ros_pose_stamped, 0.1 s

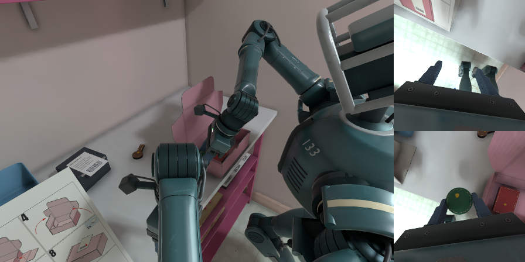R 381 12 915, 48 14 -86, 28 -96 0, 57. L 345 257 933, 12 -2 -99, -6 -100 1, 79. Base. Camera 207 457 1359, 31 -75 -58, -93 -37 -2
right_pose: {position: {x: 0.3808, y: 0.0121, z: 0.9147}, orientation: {x: -0.956, y: -0.137, z: -0.257, w: 0.037}}
right_gripper: {position: 0.0567}
left_pose: {position: {x: 0.3449, y: 0.2575, z: 0.9327}, orientation: {x: 0.998, y: -0.032, z: 0.059, w: 0.008}}
left_gripper: {position: 0.0792}
base: {forward: 0.0000, left: 0.0000, turn_left: 0.000}

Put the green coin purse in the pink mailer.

right_pose: {position: {x: 0.3808, y: 0.0120, z: 0.9147}, orientation: {x: -0.956, y: -0.136, z: -0.257, w: 0.037}}
right_gripper: {position: 0.0502}
left_pose: {position: {x: 0.3449, y: 0.2576, z: 0.9327}, orientation: {x: 0.998, y: -0.032, z: 0.059, w: 0.008}}
base: {forward: 0.0000, left: 0.0016, turn_left: -0.009}
